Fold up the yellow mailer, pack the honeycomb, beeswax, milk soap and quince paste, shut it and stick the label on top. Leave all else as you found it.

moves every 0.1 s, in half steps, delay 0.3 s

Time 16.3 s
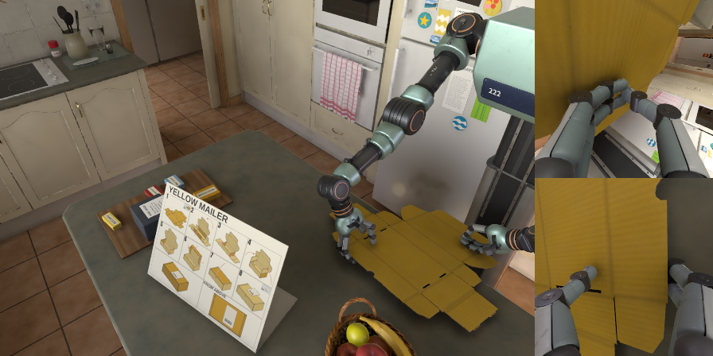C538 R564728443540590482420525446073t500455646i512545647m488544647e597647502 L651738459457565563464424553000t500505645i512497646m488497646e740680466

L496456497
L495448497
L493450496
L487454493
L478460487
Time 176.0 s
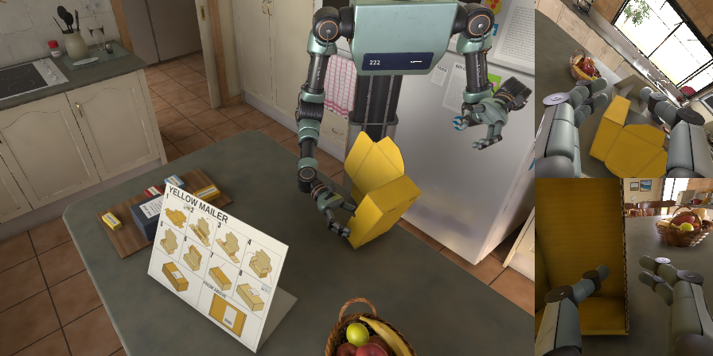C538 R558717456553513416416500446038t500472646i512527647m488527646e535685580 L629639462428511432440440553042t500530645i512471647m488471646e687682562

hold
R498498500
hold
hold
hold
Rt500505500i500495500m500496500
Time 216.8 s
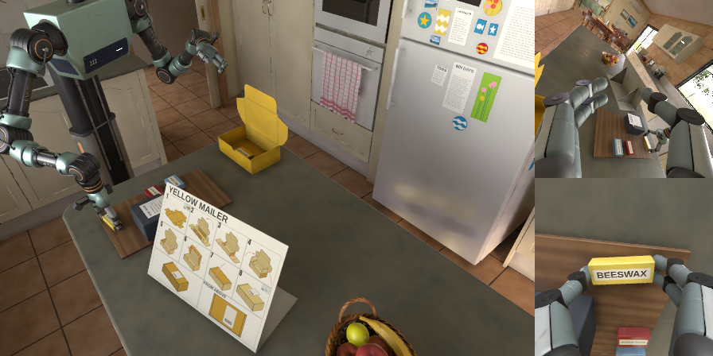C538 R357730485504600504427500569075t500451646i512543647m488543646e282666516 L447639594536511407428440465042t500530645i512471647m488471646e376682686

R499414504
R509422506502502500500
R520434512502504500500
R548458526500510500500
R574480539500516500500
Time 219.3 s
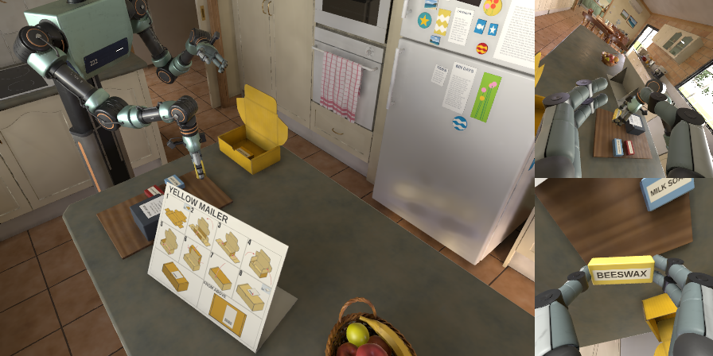C538 R432705523505600502472500596075t500451646i512543647m488543647e357664551 L447639594536511407428440465042t500530645i512471647m488471646e376682686

B501501531
B502501547
B502502560
B502502567
B502502570
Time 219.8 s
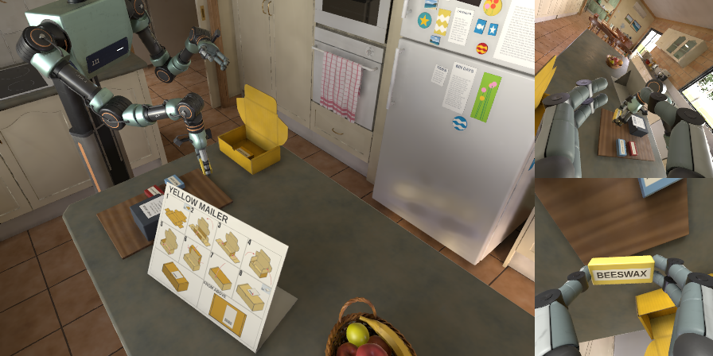C538 R443705536505600502462500592075t500451646i512543647m488543647e363664555 L450639608545511412432440457042t500530645i512471647m488471646e371682691

B502502569
B502502561
B502502551
B502501537
B501501521
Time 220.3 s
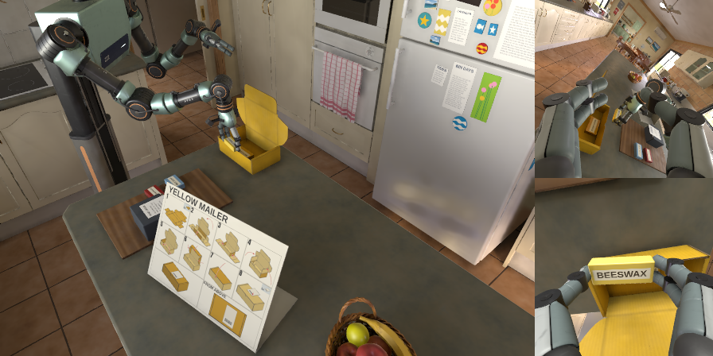C538 R461705568504600503442500581075t500451646i512543647m488543647e380664571 L452640640564511424443440444042t500530645i512471647m488471646e355682704

hold
hold
hold
hold
hold
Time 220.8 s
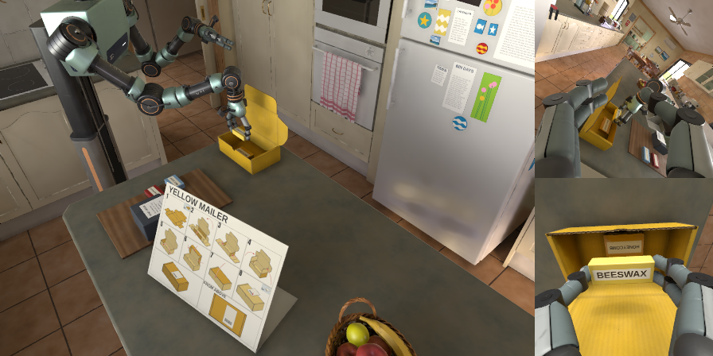C538 R465705579504600503436500577075t500451646i512543647m488543647e385664576 L451640650569511429448440440042t500530645i512471647m488471646e350682707

hold
R498526500
R496554499
R495568497
R496562497
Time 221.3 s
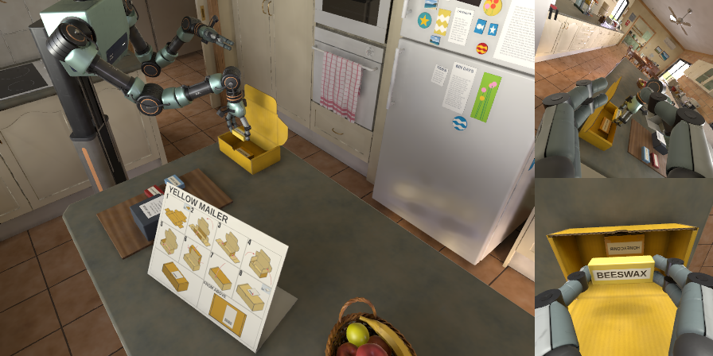C538 R465709579504600503436500577075t500451646i512543647m488543647e385664576 L451640650569511429448440440042t500530645i512471647m488471646e350682707

R496554499
R496540501
R496528501
R498518500
R498508500
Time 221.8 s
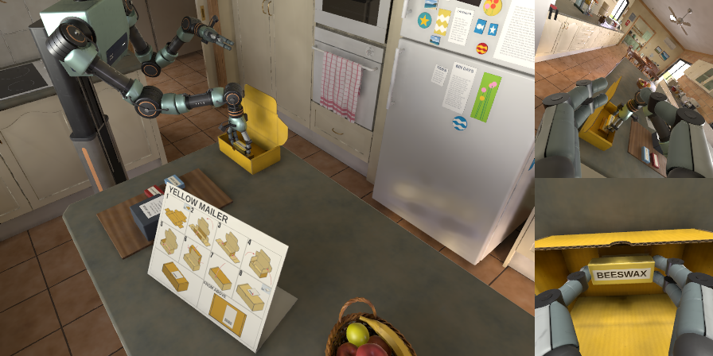C538 R465724579504600503436500577075t500451646i512543647m488543647e383666575 L451640650569511429448440440042t500530645i512471647m488471646e350682707

hold
R498498500
hold
R498498500t500514499i500489499m500490499
Rt500505500i500496500m500496500
Rt500499500i500501500m500501500
Rt500498500i500502500m500502500
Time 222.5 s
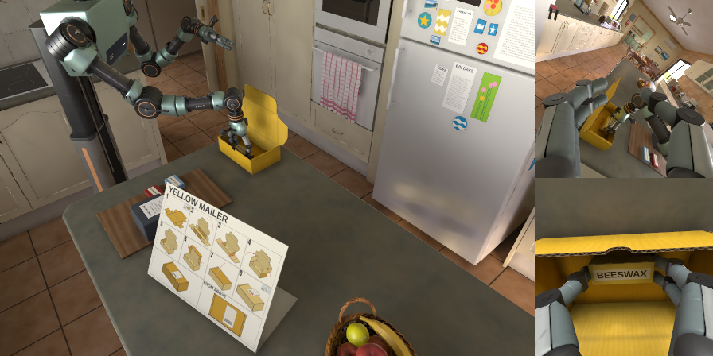C538 R465726579504600503436500577078t500449645i512544647m488544647e383666575 L451640650569511429448440440042t500530645i512471647m488471646e350682707

Rt500497500i500503500m500503500
Rt500496500i500504500m500504500
Rt500494500i500509500m500509500
Rt500497500
hold
Rt500501500
hold
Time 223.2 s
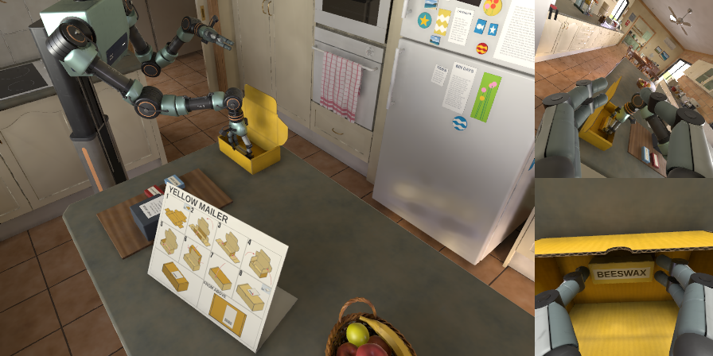C538 R465726579504600503436500577091t500444646i512552647m488552647e383666575 L451640650569511429448440440042t500530645i512471647m488471646e350682707

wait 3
R498460500
R496424497
R487418491
R473436484
R446460465502500498500
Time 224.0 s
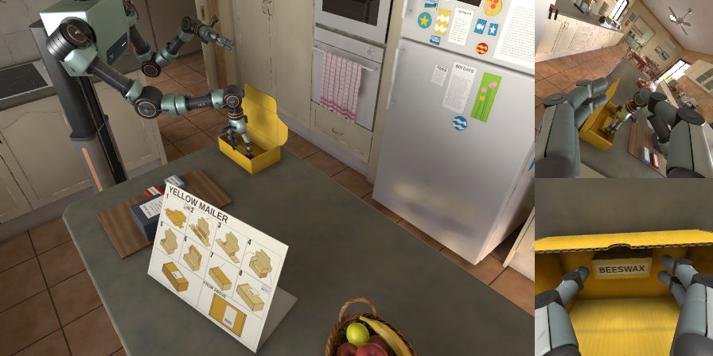C538 R465718579504600503436500577092t500445646i512554647m488554647e383666575 L451640650569511429448440440042t500530645i512471647m488471646e350682707

R421482445503500496500
R406498432503500496500
R404504430505500497500
R402506429
R404504430502500498500
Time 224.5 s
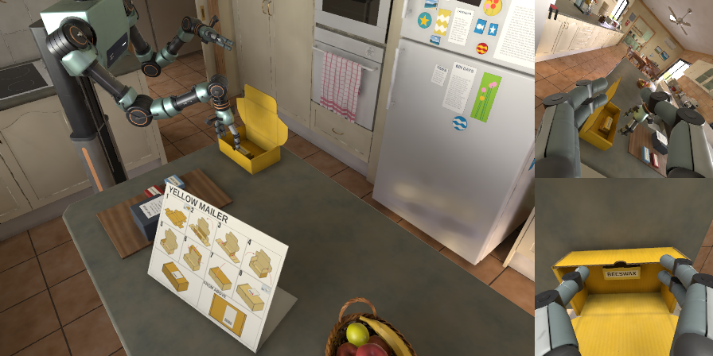C538 R447709566508600505436501577092t500445646i512554647m488554647e370675568 L451640650569511429448440440042t500530645i512471647m488471646e350682707

R406504432503500496500
R405504434505500497500
R409504437505498497500
R413502437505498497500
R427502448
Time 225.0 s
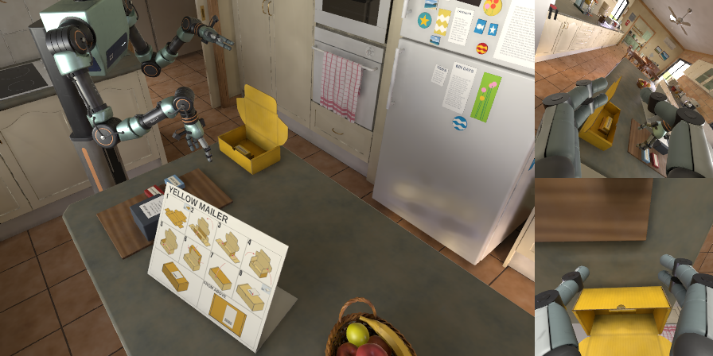C538 R424710550511599508436501577092t500445646i512554647m488554647e344680541 L451640650569511429448440440042t500530645i512471647m488471646e350682707

R439500459502500498500
R448500465502500498500
R451500468502500498500
R467500481
R487498493
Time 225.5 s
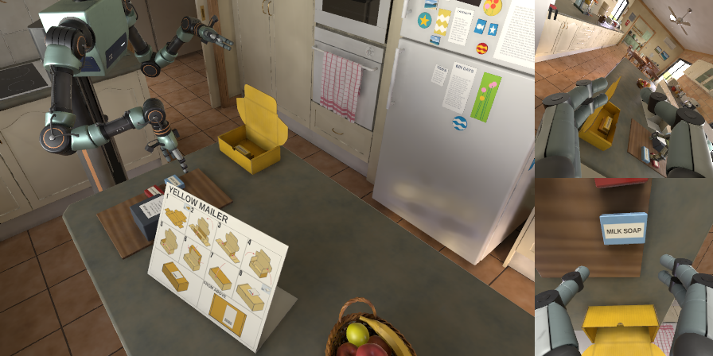C538 R406711537513599510436500577092t500445646i512554647m488554647e322660508 L451639650569511429448440440042t500530645i512471647m488471646e350682707

hold
hold
R496524499
R491550496
R491556496
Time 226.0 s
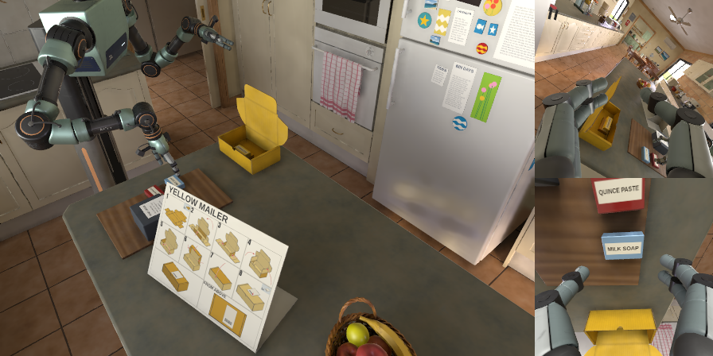C538 R402711534513599511436500577092t500445646i512554647m488554647e320648500 L451640650569511429448440440042t500530645i512471647m488471646e350682707

R496546499
R500540502
R501532504
R503530505
R503526505
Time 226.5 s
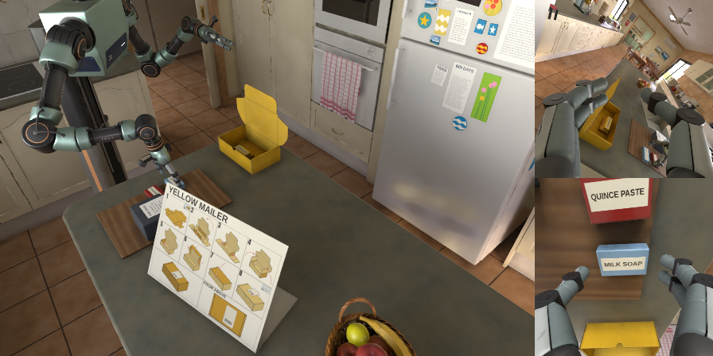C538 R401724533513598511436500577092t500445646i512554647m488554647e316660510 L451639650569511429448440439042t500530645i512471647m488471646e350682707

R500516502
R498504502
hold
hold
Rt500505500i500496500m500496500
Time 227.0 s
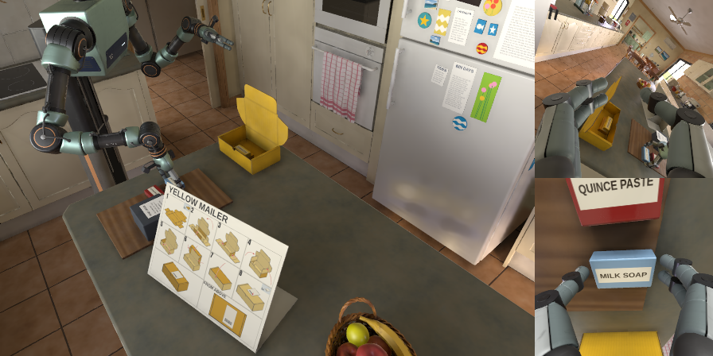C538 R402730534513599511436500577092t500445646i512554647m488554647e316665516 L451639650569511429448440440042t500530645i512471647m488471646e350682707

Rt500513500i500488500m500488500
Ri500488500m500488500
Ri500489500m500489500
Rt500492500i500499500m500499500
Rt500499500i500496500m500496500
Rt500509500i500493500m500493500
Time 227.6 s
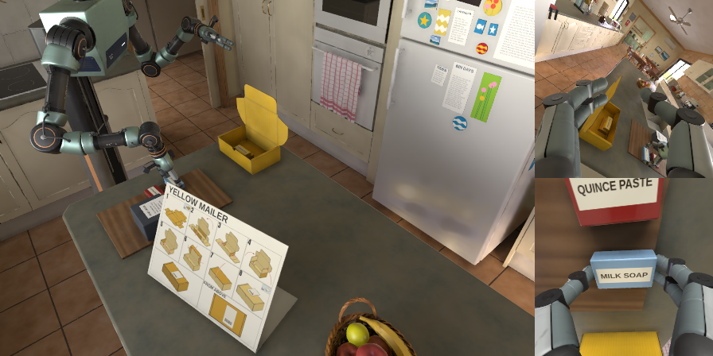C538 R402730534513599511436500577072t500454646i512544647m488543647e316665516 L451640650569511429448440440042t500530645i512471647m488471646e350682707

Rt500518498i500485498m500485498
hold
Rt500517498i500484498m500484498
hold
hold
R498460500
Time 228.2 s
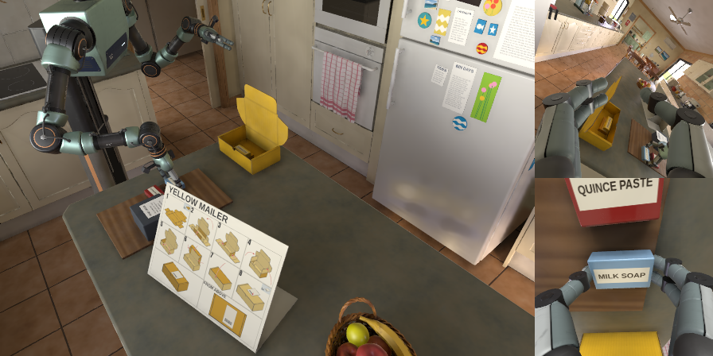C538 R402730534513599511436500577070t500454645i512540646m488540646e316665516 L451639650569511429448440440042t500530645i512471647m488471646e350682707

R500422500
R503410505
R510422512
R532444525
R555464540
R569482553
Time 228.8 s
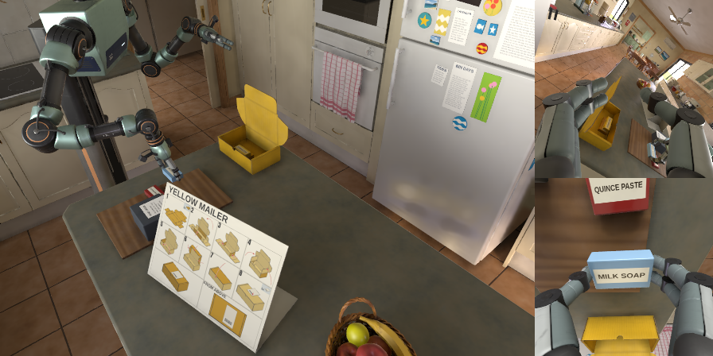C538 R404712535513599511436500577070t500454645i512540646m488540646e319655505 L451639650569511429448440439042t500530645i512471647m488471646e350682707

R574494560
R579498563
R581500563
R585498566
R585498566
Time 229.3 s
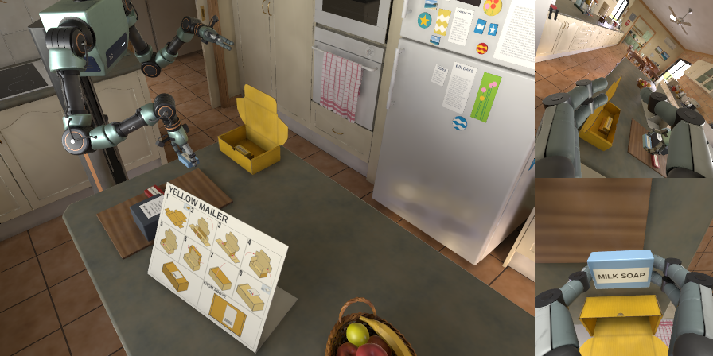C538 R421710548513599511436500577070t500454645i512540646m488540646e339678534 L451640650569511429448440439042t500530645i512471647m488471646e350682707

R583498564
R585498566500502498500
R587498564
R587498564
R585498562
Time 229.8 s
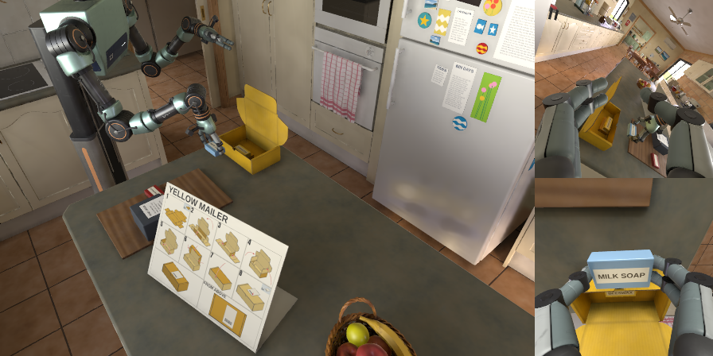C538 R445710565513599511436499577070t500454645i512540646m488540646e362679562 L451640650569511429448440439042t500530645i512471647m488471646e350682707

R585498564
R585498564
R581500561
R557498542
R523496517
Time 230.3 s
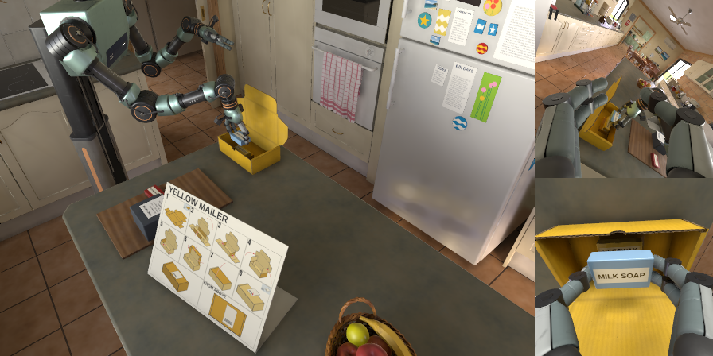C538 R469710583513599511436499577070t500453645i512540646m488540646e383666575 L451640650569511429448440439042t500530645i512471647m488471646e350682707

R500498500500502498500
hold
hold
R498518498
R498546498
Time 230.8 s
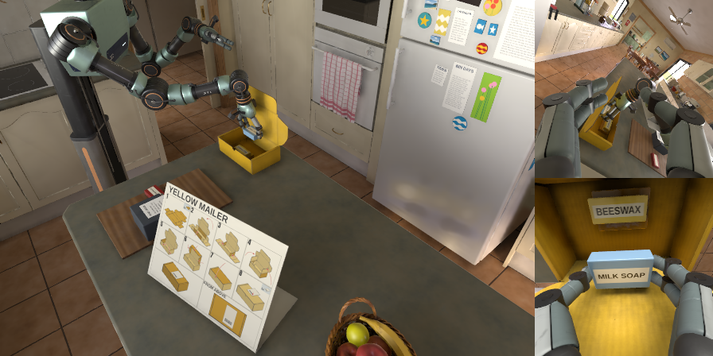C538 R477710589513599511437500577070t500454645i512540646m488540646e389659578 L451639650569511429448440440042t500530645i512471647m488471646e350682707

R498562498
R498564498
R496556499
R496542499
R496530499
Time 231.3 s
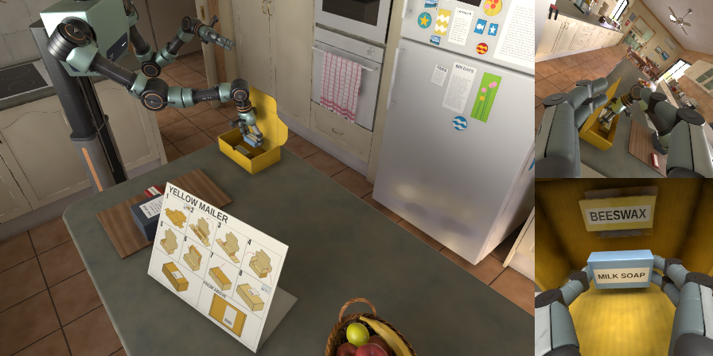C538 R477723589513599511437500577070t500453645i512540646m488540646e389659577 L451640650569511429448440440042t500530645i512471647m488471646e350682707

R496520499
R496512499
hold
hold
hold
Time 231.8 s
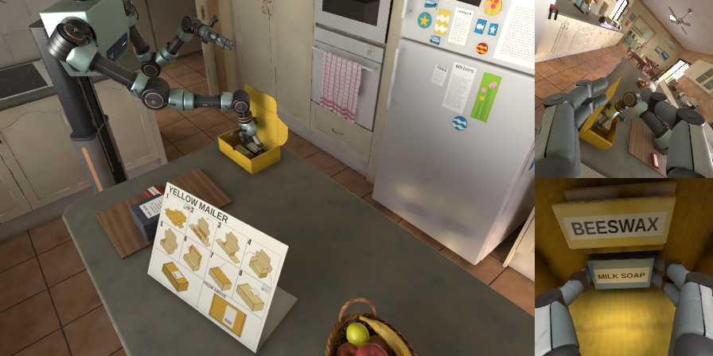C538 R477731589513598511437500577070t500454645i512540646m488540646e390658576 L451640650569511429448440440042t500530645i512471647m488471646e350682707

hold
hold
R496498499
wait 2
Rt500516499i500487499m500487499
Rt500507500i500494500m500494500
Rt500499500i500501500m500501500
Rt500498500i500501500m500501500
Rt500497500i500503500m500503500
Rt500497500i500504500m500504500
Rt500493500i500509500m500510500
Rt500496500m500508500
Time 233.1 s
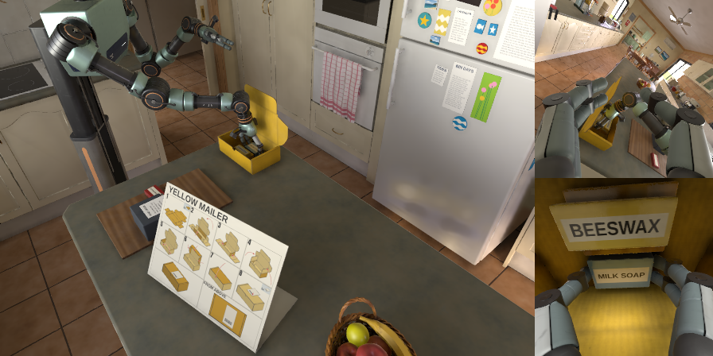C538 R477731589514598511437500577075t500451646i512542647m488542647e390658576 L451640650569511429448440440042t500530645i512471647m488471646e350682707

Rt500499500
hold
hold
Rt500501500
hold
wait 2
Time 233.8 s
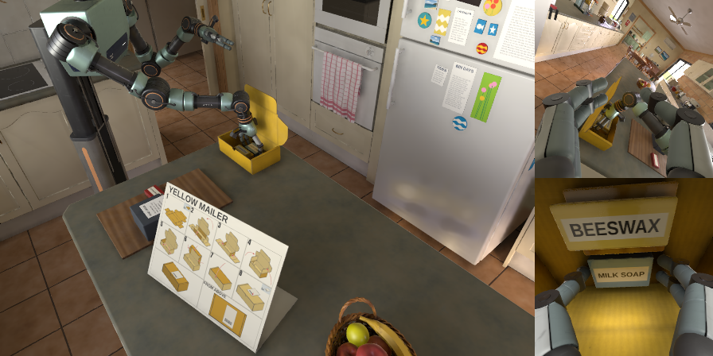C538 R477731589514598511437500577087t500447646i512551647m488551647e390658576 L451640650569511429448440440042t500530645i512471647m488471646e350682707

R496462497
R496426497
R496412499
R491416496
R471436480
R451456460
R430478443
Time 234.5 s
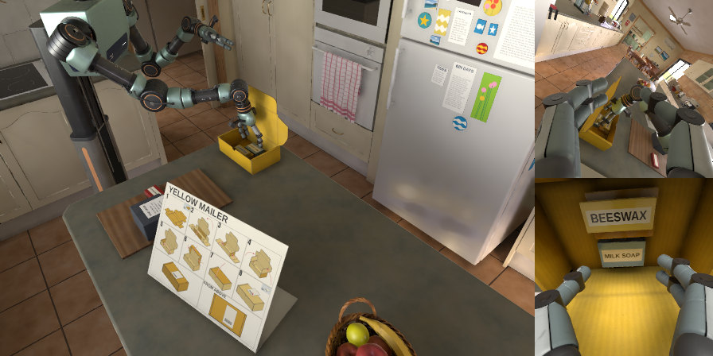C538 R476715588514598511437500577087t500447646i512551647m488551647e388660577 L451639650569511429448440440042t500530645i512471647m488471646e350682707

R418490432
R409496426
R411498427
R408502428
R408506430499498504500
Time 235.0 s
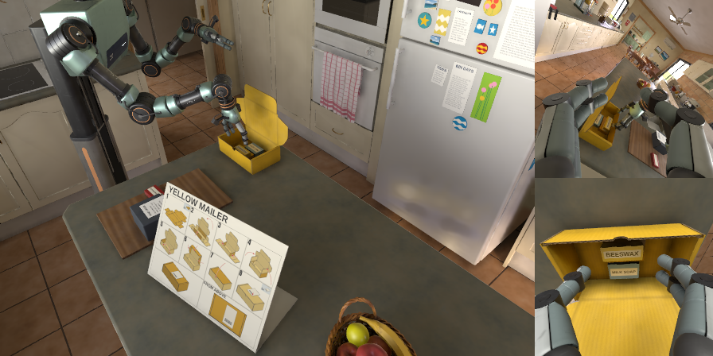C538 R458709573514598511437500577087t500447646i512551647m488551647e373673570 L451639650569511429448440440042t500530645i512471647m488471646e350682707

R408508432
R409510435497498504500
R407514434497498504500
R409512435497498504500
R407512434
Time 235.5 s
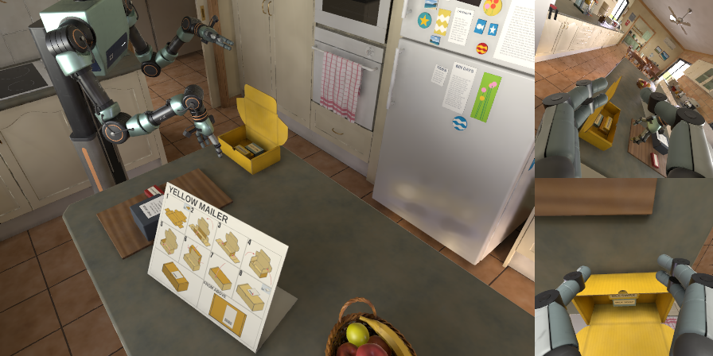C538 R431711553512599510436501576087t500447646i512551647m488551647e351681549 L451640650569511429448440440042t500530645i512471647m488471646e350682707

R409512437499498504500
R414510442499498504500
R419510445
R434508454500498502500
R446504465
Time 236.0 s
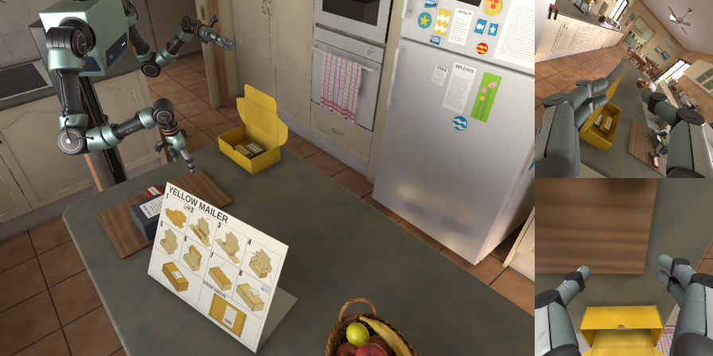C538 R407714536510599508434500575087t500447646i512551647m488551647e326669518 L451639650569511429448440440042t500530645i512471647m488471646e350682707

R455502470500498502500
R460504474498498502500
R464504476
R476500487
hold
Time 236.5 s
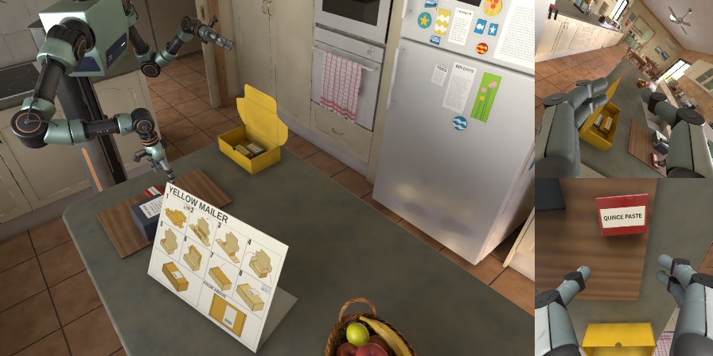C538 R395716528508599507433500575087t500447646i512551647m488551647e318639495 L451639650569511429448440440042t500530645i512471647m488471646e350682707

hold
hold
R484518489500498500500
R474538478
R472544476
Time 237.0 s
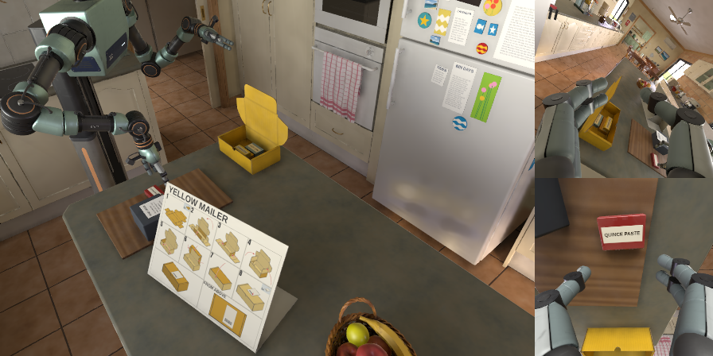C538 R392717526508599507433500574087t500447646i512551647m488551647e321628491 L451639650569511429448440440042t500530645i512471647m488471646e350682707

R475540483
R480536488
R486532491
R493518496
hold
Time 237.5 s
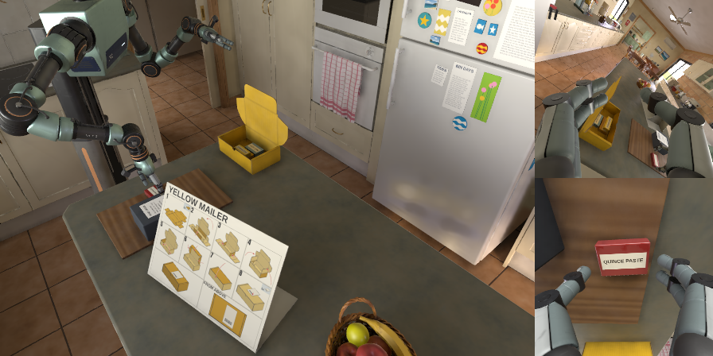C538 R386727521508599507433500574087t500447646i512551647m488551647e316631492 L451639650569511429448440439042t500530645i512471647m488471646e350682707

R500498502500500500500
hold
hold
hold
hold
